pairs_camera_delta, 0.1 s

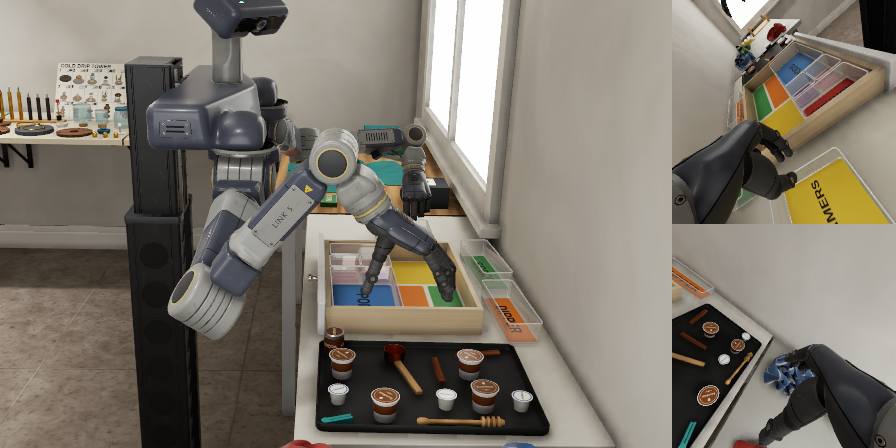R 105 97 1136, -2 94 33, 100 2 3, 96, tips 15 -12 123, 21 106 124, 4 106 125, -13 107 122, -28 104 102. L 195 -3 2034, -2 94 33, -2 -33 94, 21, tips 15 -28 125, 24 -64 126, 6 -65 126, -10 -40 66, -22 -39 60. Base. Camera 1531, 2 -94 -33

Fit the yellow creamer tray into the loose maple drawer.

R: position x=+0 y=+0 z=+0 | L: position x=-1 y=+7 z=+2 grip=-1 thumb thumb_x=+0 thumb_y=+0 thumb_z=+0 index index_x=+0 index_y=+0 index_z=+0 middle middle_x=+0 middle_y=+1 middle_z=+0 ring ring_x=+0 ring_y=+0 ring_z=-1 little little_x=+0 little_y=+0 little_z=+0 | base forward=+0 left=+0 turn_left=+0.0
